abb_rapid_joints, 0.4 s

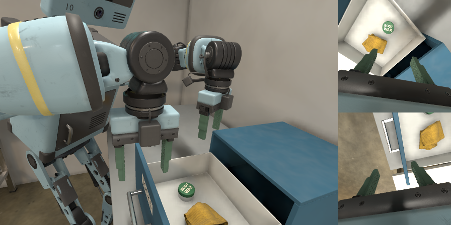R joints 127 45 -91 96 -79 98 -84, 516 -246 271, -1 -1 -100, 70 71 -1, 73. L joints 127 0 -94 52 -76 95 -142, 587 -4 269, -1 0 -100, 25 97 0, 76. Torso joints 435. Base. Camera 668 -479 500, -38 85 -37, 90 43 5
T_ROB_R: MoveAbsJ [127.3,44.6,-90.7,95.5,-79.2,98.5,-83.9], vmax, fine, tool0;
T_ROB_R: g_MoveTo 72.8;
T_ROB_L: MoveAbsJ [126.7,-0.3,-94.2,51.9,-76.4,95.1,-141.8], vmax, fine, tool0;
T_ROB_L: g_MoveTo 76.4;
Set_torso [435.2];
Set_base [0.0,0.0,0.0];

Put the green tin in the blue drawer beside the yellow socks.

T_ROB_L: MoveAbsJ [126.8,-0.3,-94.3,51.8,-76.6,95.2,-142.0], vmax, fine, tool0;
